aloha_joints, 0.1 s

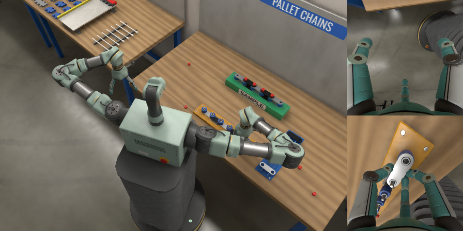R joints 69 85 -85 141 -135 97 51, 286 -368 880, 5 -1 -100, -92 40 -5, 22, tips 0 -36 152, 9 5 147, -9 5 147. L joints 105 78 -93 132 -120 119 -76, 331 361 1009, 0 0 -100, 0 -100 0, 142, tips 0 82 147, 71 -41 147, -71 -41 147. Torso joints 359. Base. Camera -574 -346 2294, 51 23 -83, 35 -94 -4
[1.833, 1.356, -1.622, 2.295, -2.098, 2.079, -1.328, 1.00, 0.000, 0.082, 0.147, 0.071, -0.041, 0.147, -0.071, -0.041, 0.147, 1.210, 1.486, -1.482, 2.458, -2.360, 1.686, 0.894, 0.15, 0.000, -0.036, 0.152, 0.009, 0.005, 0.147, -0.009, 0.005, 0.147, 0.359, 0.000, 0.000, 0.000]

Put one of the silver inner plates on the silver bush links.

[1.833, 1.355, -1.622, 2.295, -2.098, 2.079, -1.328, 1.00, 0.000, 0.082, 0.147, 0.071, -0.041, 0.147, -0.071, -0.041, 0.147, 1.209, 1.485, -1.483, 2.457, -2.361, 1.686, 0.895, 0.05, 0.000, -0.030, 0.151, 0.010, 0.000, 0.146, -0.011, 0.001, 0.147, 0.359, 0.000, 0.000, 0.000]
